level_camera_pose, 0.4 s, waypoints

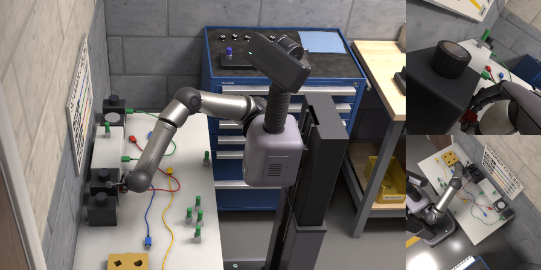R -208 1259 1208, -33 94 10, -1 -11 99, 13, tips 7 28 103, 19 53 105, 5 54 106, -8 36 46. Base. Camera 1311, 3 64 77, 100 -5 0
R448815552467594510499489599013t500500500i500500500m500500500r500500500 B500500500

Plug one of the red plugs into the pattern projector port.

R448815552466594508494489599000t508528487i499484494m499483492
